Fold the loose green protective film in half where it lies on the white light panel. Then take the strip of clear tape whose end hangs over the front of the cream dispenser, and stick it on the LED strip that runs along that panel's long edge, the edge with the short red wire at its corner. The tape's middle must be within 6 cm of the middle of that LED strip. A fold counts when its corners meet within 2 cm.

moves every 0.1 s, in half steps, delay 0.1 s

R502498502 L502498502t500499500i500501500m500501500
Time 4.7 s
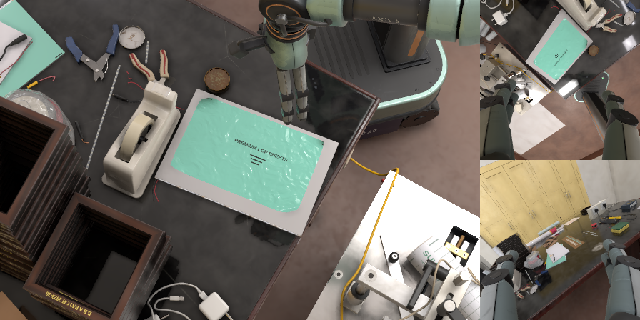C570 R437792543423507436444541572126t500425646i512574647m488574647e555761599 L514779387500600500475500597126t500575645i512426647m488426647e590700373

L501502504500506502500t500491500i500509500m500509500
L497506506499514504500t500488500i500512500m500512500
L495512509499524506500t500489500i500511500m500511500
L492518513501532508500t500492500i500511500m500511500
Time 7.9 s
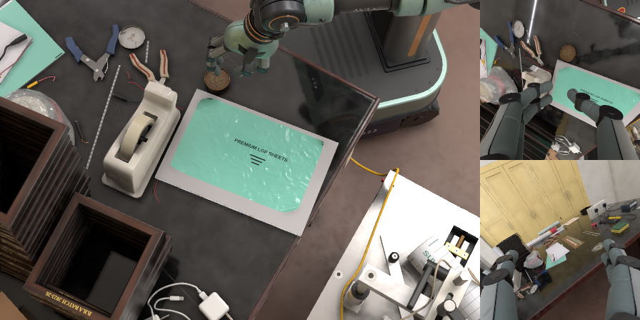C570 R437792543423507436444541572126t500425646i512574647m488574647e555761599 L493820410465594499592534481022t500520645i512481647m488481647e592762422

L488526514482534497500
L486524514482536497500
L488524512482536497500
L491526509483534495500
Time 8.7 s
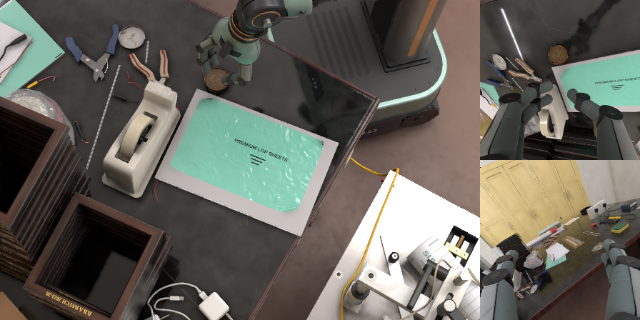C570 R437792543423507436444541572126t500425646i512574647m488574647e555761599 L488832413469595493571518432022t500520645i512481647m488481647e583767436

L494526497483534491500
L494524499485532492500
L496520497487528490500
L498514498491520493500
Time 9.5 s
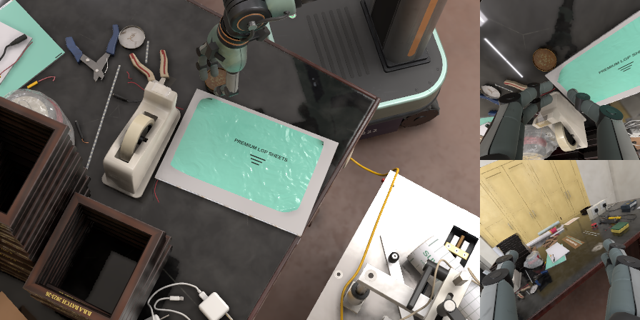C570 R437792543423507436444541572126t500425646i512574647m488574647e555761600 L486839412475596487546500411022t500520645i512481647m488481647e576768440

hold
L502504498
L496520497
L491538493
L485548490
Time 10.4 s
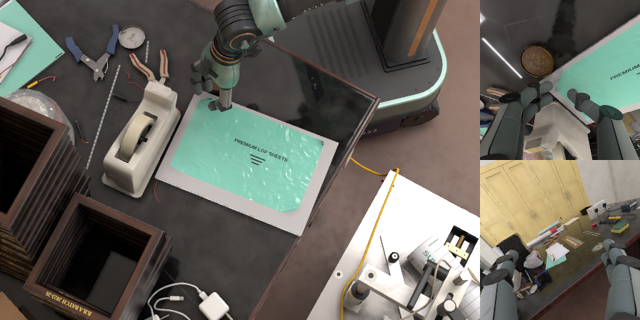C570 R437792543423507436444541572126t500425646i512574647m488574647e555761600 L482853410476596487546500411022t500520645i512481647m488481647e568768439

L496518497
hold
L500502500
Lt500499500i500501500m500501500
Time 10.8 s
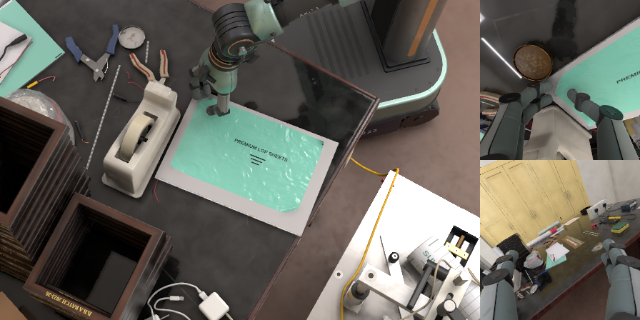C570 R437792543423507436444541572126t500425646i512574647m488574647e555761600 L482855410476596487546500411022t500520645i512481647m488481647e566768439

L502498500t500495500i500505500m500505500
hold
Lt500495500i500505500m500505500
Lt500495500i500505500m500505500
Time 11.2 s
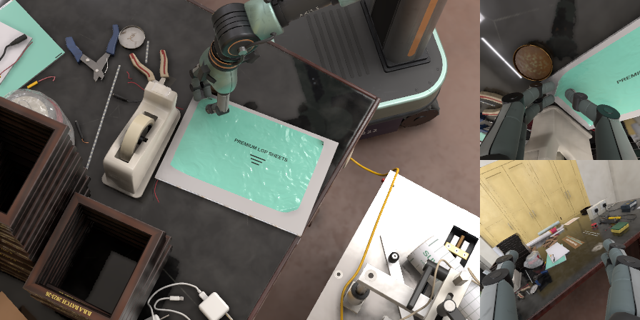C570 R437792543423507436444541572126t500425646i512574647m488574647e555761600 L482855410475596487546500411014t500516645i512485647m488485647e566768439

Lt500495500i500505500m500505500
Lt500495500i500505500m500505500
Lt500495500i500505500m500505500
Lt500495500i500505500m500505500
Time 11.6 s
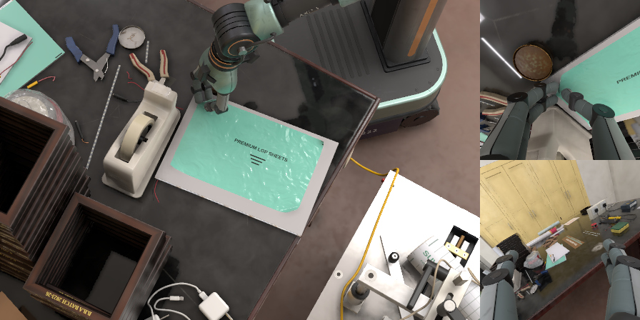C570 R437792543423507436444541572126t500425646i512574647m488574647e555761600 L482855410475596487546500411002t500510645i512490647m488490647e566768439

Lt500495500i500506500m500506500
Lt500495500i500506500m500506500
Lt500495500i500506500m500506500
Lt500492496i500508497m500507497
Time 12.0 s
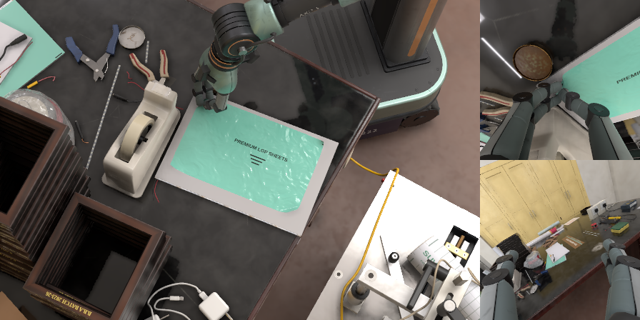C570 R437792543423507436444541572126t500425646i512574647m488574647e555761600 L482855410475596487546500411000t500506646i512495648m488496647e566768439

Lt500479488i500518491m500516491
Lt500472482i500524486m500522487
hold
Lt500474483
Li500523486m500520488
Lt500473482
L502498500i500524486m500520488
Lt500473481
Lt500472480i500525485m500521487
hold
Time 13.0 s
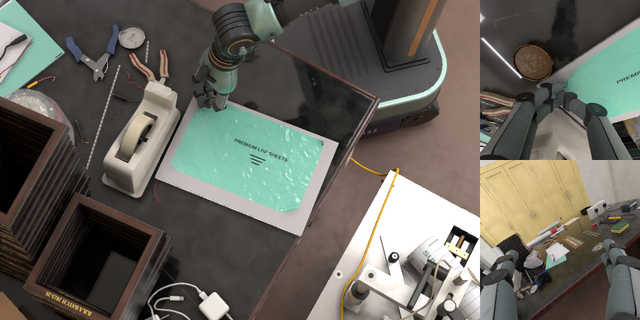C570 R437792543423507436444541572126t500425646i512574647m488574647e555761600 L482855410475596487546500411000t500502645i512498647m488501645e566768439

L505494497
L508482489497496504500
L511470479495492507500
L514464476495490507500
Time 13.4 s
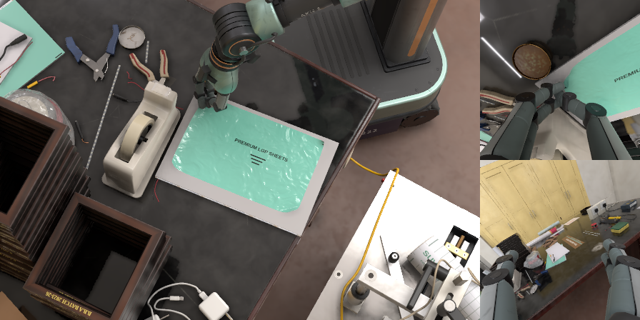C570 R437792543423507436444541572126t500425646i512574647m488574647e555761600 L482854409475596487547500412000t500500644i512499647m488503645e567768439

L512466477495492507500t500475482
L508480485
hold
L500498500t500476483
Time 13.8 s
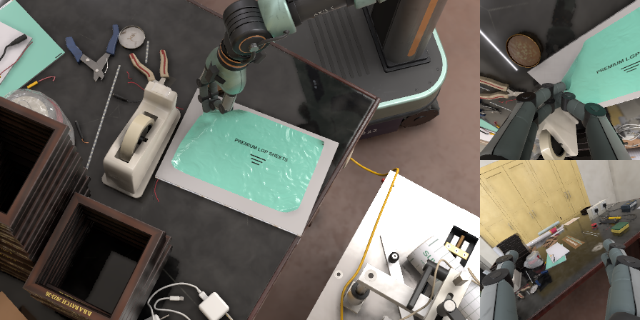C570 R438792543423507436444541572126t500425646i512574647m488574647e555761600 L484848404471594482552499414000t500498643i512500646m488503644e573768437

hold
hold
hold
hold
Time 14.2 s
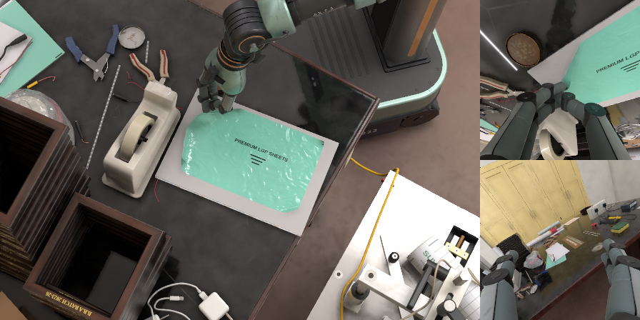C570 R437792543423507436444541572126t500425646i512574647m488574647e555761599 L484848404471594482552499414000t500498643i512500646m488503644e573768437

hold
hold
hold
hold
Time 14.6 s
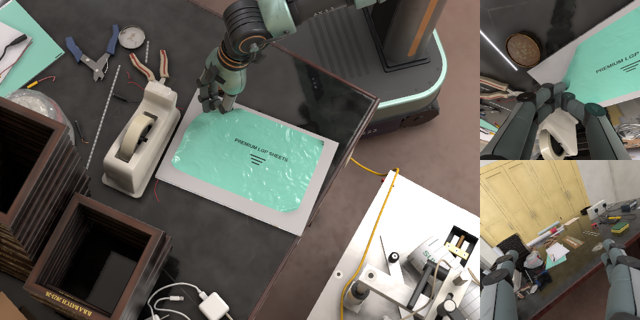C570 R437792543423507436444541572126t500425646i512574647m488574647e555761600 L484848404471594482552499414000t500498643i512500646m488503644e573768437

hold
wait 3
L513484482497492504500
L524470463493484507500
L534460451491480507500
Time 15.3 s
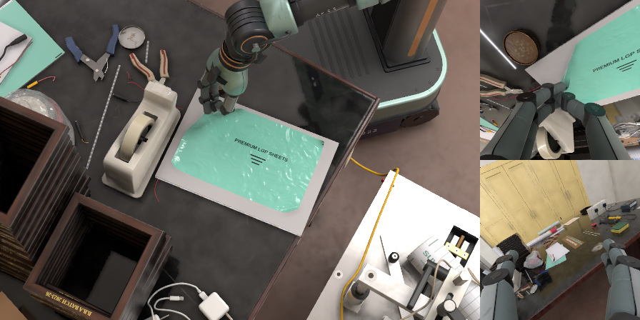C570 R437792543423507436444542572126t500425646i512574647m488574647e555761600 L485846402471593480555499416000t500498643i512500646m488503644e574768436

L536458449491478507500
L538458449491476509500
L538460449491474509500
L540462450491472509500
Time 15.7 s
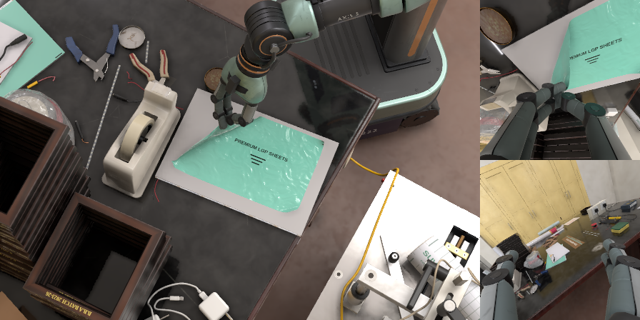C570 R437792543423507436444541572126t500425646i512574647m488574647e555761600 L493838391470590469568497427000t500498643i512501646m488504644e584766431

L540464450491470509500
L544468452491470509500
L543472454491472509500
L543476458493476509500i500521487
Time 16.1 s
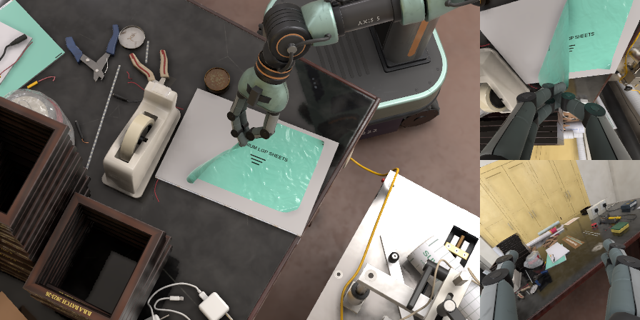C570 R437792543423507436444541572126t500425646i512574647m488574647e555761599 L501831380472586457582498443000t500498643i512501646m488504644e592762425

L543480460493476509500
L544484464494476511500
L544488466494478511500
L541492472497482510500
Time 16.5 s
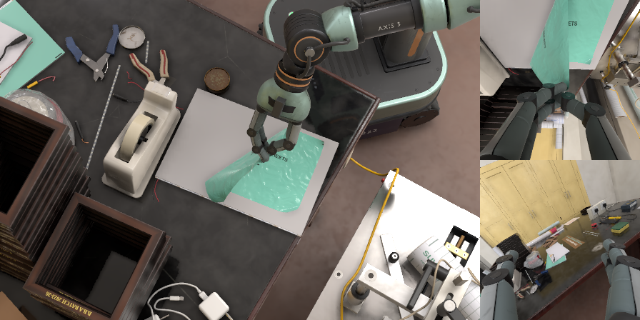C570 R437792543423507436444541572126t500425646i512574647m488574647e555761599 L510827372475582448591502458000t500498643i512502645m488504644e599758419

L538496479498484510500
L537500483500486510500
L535506485500488512500
L527516494502490510500
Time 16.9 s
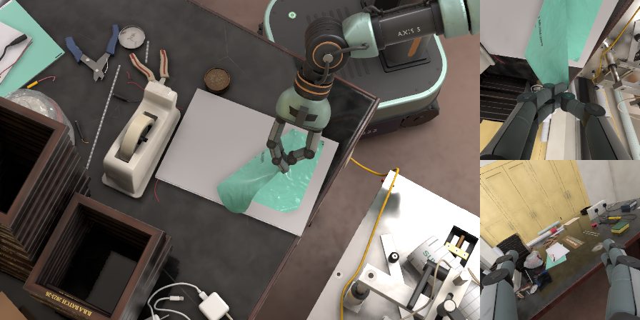C570 R437792543423507436444541572126t500425646i512574647m488574647e555761599 L518827367475579445594508468000t500498643i512502645m488504644e605753414

L524524504504490511500
L522528516504490511500
L520528525506490511500
L521526534506490513500
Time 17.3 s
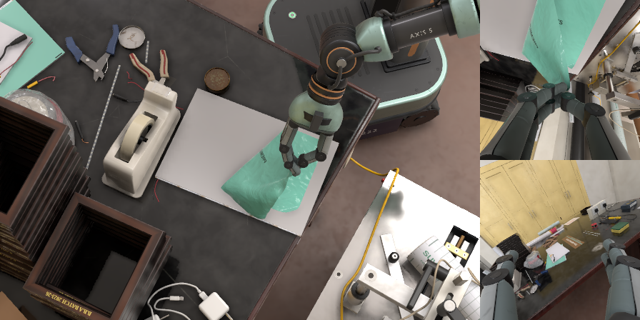C570 R437792543423507436444541572126t500425646i512574647m488574647e555761599 L523832368472579445596516476000t500498643i512502645m488504644e609752415

L523524538508490515500
L522526540508490515500
L521528538508490515500
L521532538508490515500
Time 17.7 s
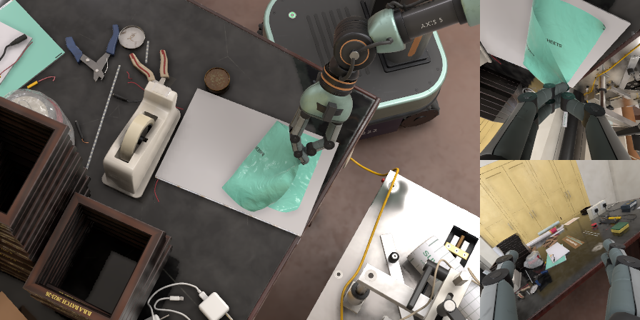C570 R437792543423507436444541572126t500425646i512574647m488574647e555761599 L527838376468579447595528484000t500497643i512503645m488504644e613753421

L519532535508490513500
L516532531506490513500
L514532526506492513500
L515532523506492511500
